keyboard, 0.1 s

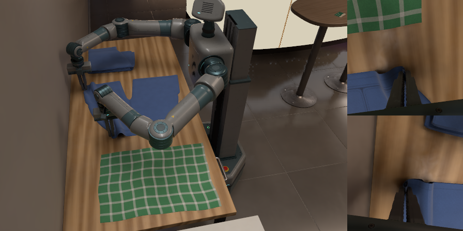R -526 1158 1475, 2 100 0, 98 -1 20, 6. L -311 1156 1097, 0 100 0, -98 0 -19, 5. Base. Camera 1972, 0 68 73, 100 0 0

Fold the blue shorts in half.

R> d1 r2 L> r1 x1
